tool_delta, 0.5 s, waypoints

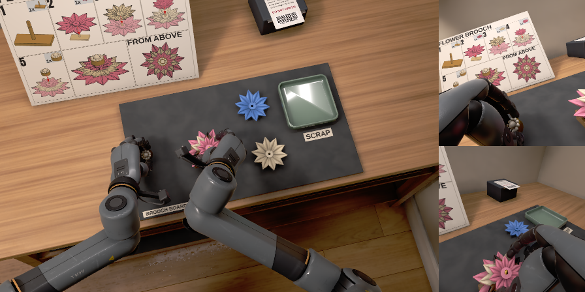R -2 1211 423, -36 89 29, 72 6 69, 31, tips 17 14 124, 26 79 125, 6 44 75, -13 40 66. L -157 1236 414, 26 89 39, 33 30 -90, 19, tips 16 -28 124, 25 -64 125, 6 -63 124, -13 -41 61. Camera 1280, 1 94 33, 100 -1 0

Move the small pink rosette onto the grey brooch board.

R498500503498500503482t500504500i500495500m500500500r500500500 L500500501500500500485t501497500i500503499m500502499r500500500
